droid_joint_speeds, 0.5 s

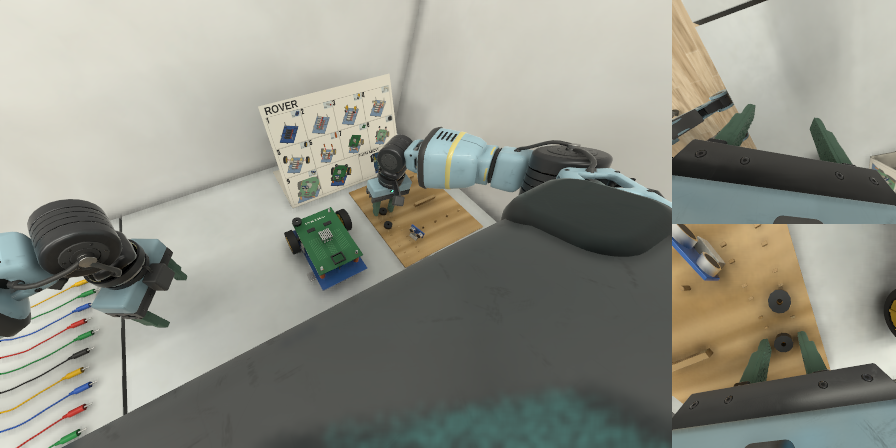R joints 77 52 -78 78 73 -73 36, 511 -389 774, 0 0 -100, 16 99 0, 39. L joints 102 40 -96 113 -99 82 135, 432 163 911, 1 0 -100, 88 -47 1, 78. Torso joints 462. Base. Camera 143 -34 1370, 52 -27 -81, -46 -89 0

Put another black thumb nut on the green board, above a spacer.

[0.00, 0.00, 0.00, 0.00, 0.00, 0.00, 0.00, 1.00, 0.00, 0.00, 0.00, 0.00, 0.00, 0.00, 0.00, 0.29, 0.000, 0.000, 0.000, 0.000]
